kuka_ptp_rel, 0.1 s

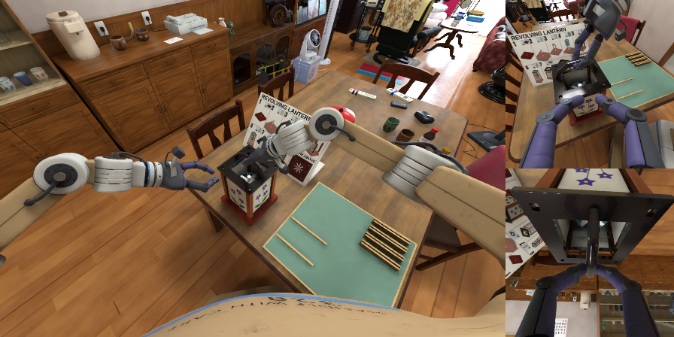R joints 55 21 -58 85 -56 -38 -9, 529 -70 1013, 49 40 -77, -62 78 1, 7, tips 0 -11 145, 0 13 145. L joints 45 34 -51 100 -52 -10 146, 443 52 1053, 28 -78 -56, -94 -34 0, 16, tips 0 17 146, 0 -16 147. Torso joints 642. Base. Head -9 51. Camera 92 -11 1506, 62 -10 -78, -16 -99 0

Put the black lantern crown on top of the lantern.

R: PTP_REL {A1 -0.22, A2 0.06, A3 -0.18, A4 -0.22, A5 0.56, A6 0.12, A7 -0.47}
R: GRIP(0.0)
L: GRIP(16.3)
